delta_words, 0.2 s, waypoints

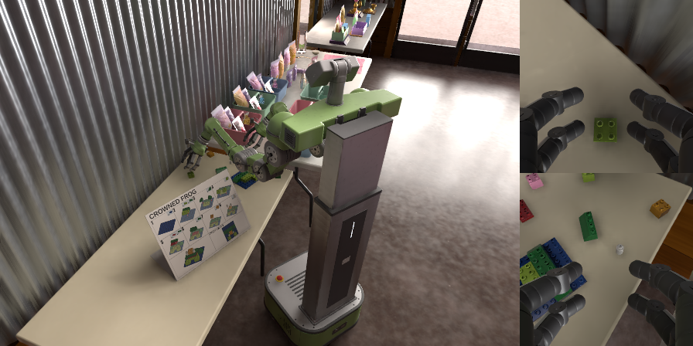R -53 1143 1767, -63 76 -15, -22 1 98, 44, tips 18 -30 147, 18 30 147, -18 30 147, -18 -30 147. L -377 1197 1644, -56 79 -25, -41 0 91, 43, tips 18 30 146, 18 -30 147, -18 -30 147, -18 30 147. Base. Camera 1279, 0 60 80, 100 -1 0

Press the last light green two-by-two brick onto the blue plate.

R right 0t500500500i500500500m500500500r500500499 L down 1 open 1t500500500i500500499m500500499r500500499 B500500500
